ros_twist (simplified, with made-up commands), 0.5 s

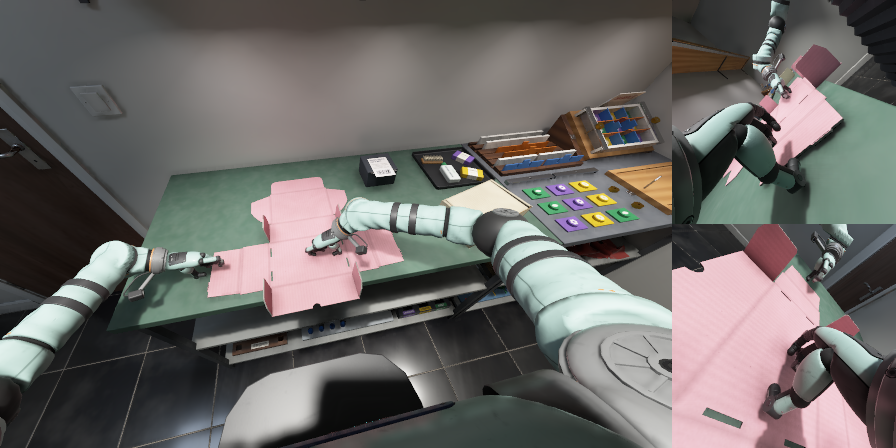R 460 -59 1, 1 -1 -100, 16 99 0, 31, tips 12 9 91, 13 69 91, 5 36 62. L 459 254 19, 4 -43 -90, -9 90 -43, 30, tips 13 -10 91, 13 -69 91, 5 -36 62. Base. Head -11 47. Camera 96 -15 592, 63 -14 -77, -20 -98 1

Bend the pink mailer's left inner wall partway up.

right_twist: {linear: {x: 0.000, y: 0.002, z: 0.000}, angular: {x: 0.00, y: 0.00, z: 0.00}}
right_gripper: {position: 0.032}
right_thumb: {thumb_x: 0.001, thumb_y: 0.001, thumb_z: 0.002}
right_index: {index_x: 0.000, index_y: 0.000, index_z: 0.000}
right_middle: {middle_x: 0.000, middle_y: 0.000, middle_z: 0.000}
left_twist: {linear: {x: 0.001, y: -0.083, z: 0.055}, angular: {x: -0.28, y: -0.03, z: 0.00}}
left_gripper: {position: 0.031}
left_thumb: {thumb_x: 0.000, thumb_y: 0.002, thumb_z: 0.000}
left_index: {index_x: 0.000, index_y: 0.000, index_z: 0.000}
left_middle: {middle_x: 0.000, middle_y: 0.000, middle_z: 0.000}
cmd_vel: {linear: {x: 0.000, y: 0.000}, angular: {z: 0.002}}
head: {pan: 0.00, tilt: 0.00}
